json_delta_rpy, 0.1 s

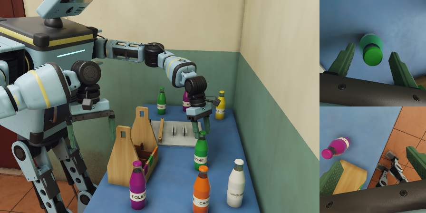R 417 -288 294, 9 -8 -99, -67 -74 0, 110. L 656 140 173, 23 -10 -97, -40 -92 0, 60. Base. Camera 902 -921 697, -36 86 -35, 92 39 1

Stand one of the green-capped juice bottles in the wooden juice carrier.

{"right": {"grip": 0.64}, "left": {"position": {"x": 0.4, "y": 0.1, "z": -0.1}, "grip": 0.18}}
